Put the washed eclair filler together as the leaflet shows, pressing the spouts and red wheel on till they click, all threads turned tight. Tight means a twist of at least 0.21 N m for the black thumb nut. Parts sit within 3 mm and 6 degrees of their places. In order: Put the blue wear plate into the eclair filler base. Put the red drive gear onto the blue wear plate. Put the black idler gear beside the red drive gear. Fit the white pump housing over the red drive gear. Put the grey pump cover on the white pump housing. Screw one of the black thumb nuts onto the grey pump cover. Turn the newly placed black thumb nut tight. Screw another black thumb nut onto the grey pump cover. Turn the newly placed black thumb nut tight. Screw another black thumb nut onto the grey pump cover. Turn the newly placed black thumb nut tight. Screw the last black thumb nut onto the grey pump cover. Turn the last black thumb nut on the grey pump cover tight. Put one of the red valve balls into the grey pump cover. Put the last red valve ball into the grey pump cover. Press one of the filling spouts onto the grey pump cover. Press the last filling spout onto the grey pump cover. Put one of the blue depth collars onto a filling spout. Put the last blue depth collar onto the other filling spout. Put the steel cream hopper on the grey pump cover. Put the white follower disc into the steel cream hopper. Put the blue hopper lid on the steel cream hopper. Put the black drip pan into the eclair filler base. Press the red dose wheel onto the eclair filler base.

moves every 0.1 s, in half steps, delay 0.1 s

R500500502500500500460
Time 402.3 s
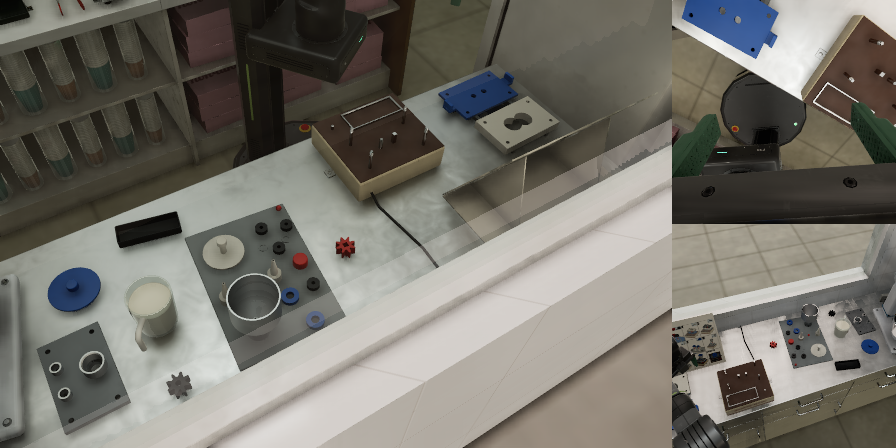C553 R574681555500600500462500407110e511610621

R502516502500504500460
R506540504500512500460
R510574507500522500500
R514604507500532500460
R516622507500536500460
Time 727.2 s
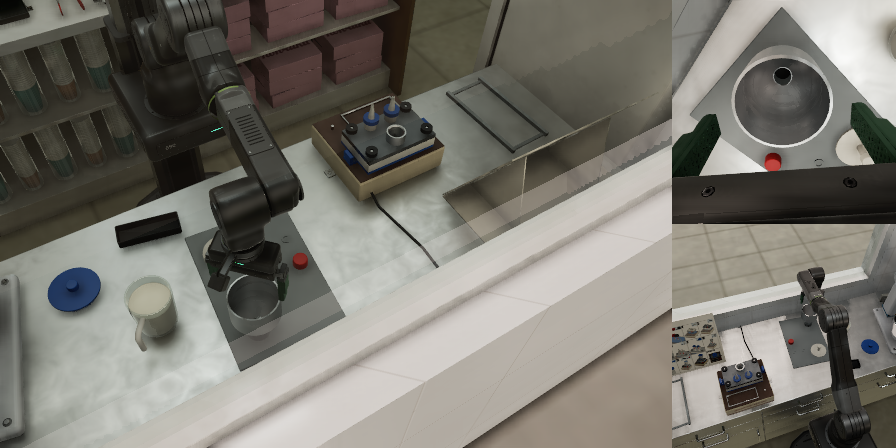C553 R467730390500600501403500524110e441649476

hold
hold
hold
R502500504
hold
R502498504
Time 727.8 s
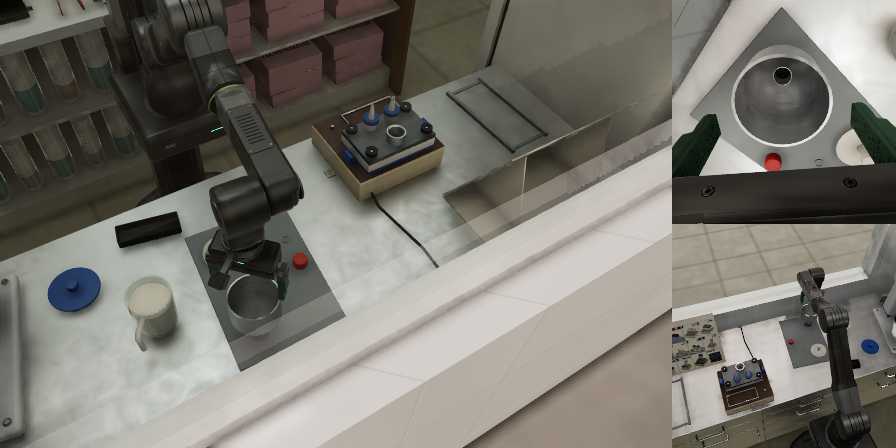C553 R467730390500600500403500525110e441649476

hold
hold
R500516502
R502536502
R502554502
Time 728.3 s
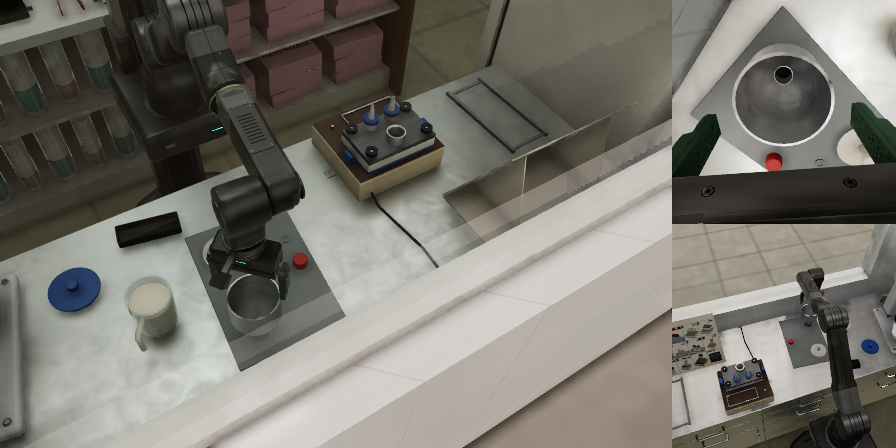C553 R468732390500600500403500525110e441649476

R502558502
R500548502
R500532502
R498514502
hold
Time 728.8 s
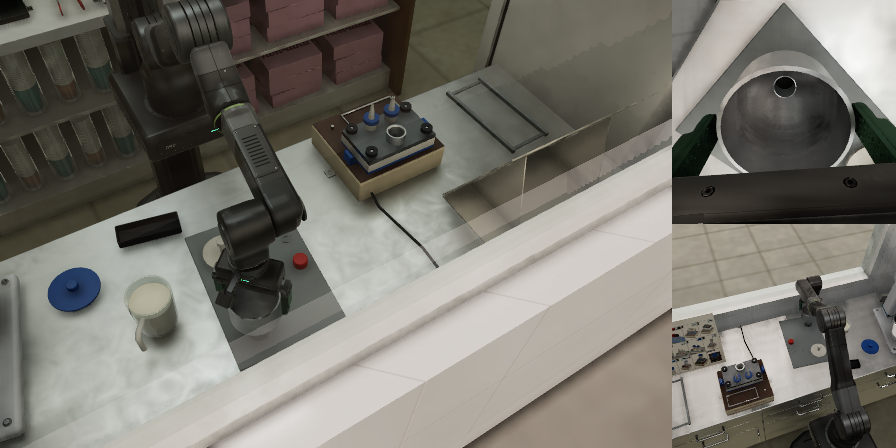C553 R468745390500600500403500525110e443654473

hold
hold
R500498502500498500460
R500498502500498500460
R500498502500500500460
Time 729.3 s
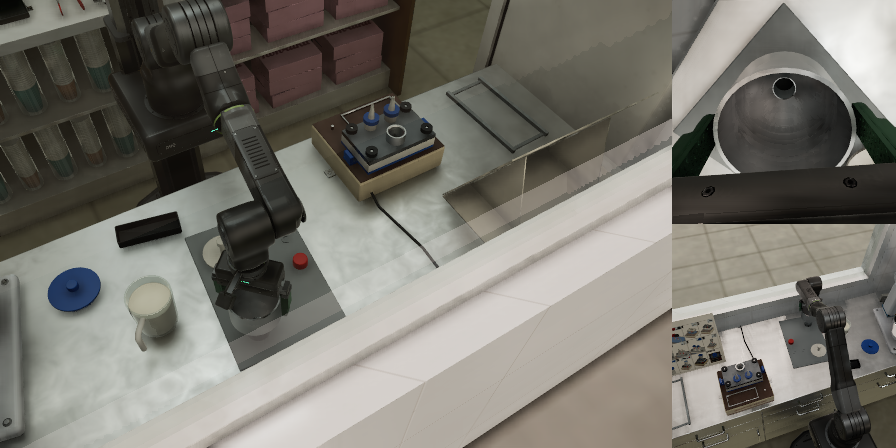C553 R468746390500600500403500524110e443654473

hold
R500498502500500500490
R500498502500500500490
R500494504500500500490
R500478504
R500452502
R502424506
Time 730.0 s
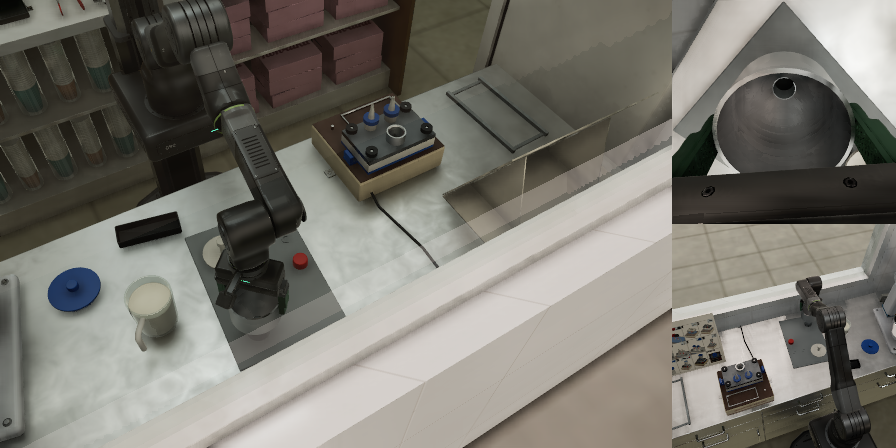C553 R468744390500600501403500524099e443653474

R507406515
R521406538
R536418561
R549432576
R554446584
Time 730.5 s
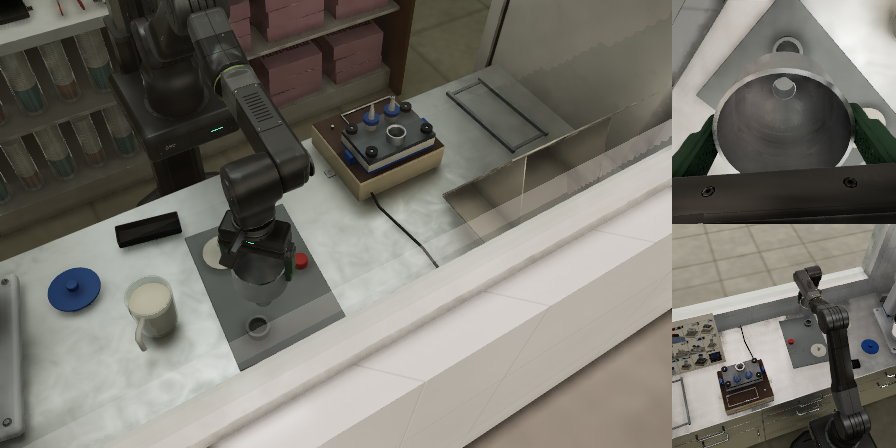C553 R473722398500600500403500524099e442643483

R556456588
R556462590
R555468592
R557472592
R557476592
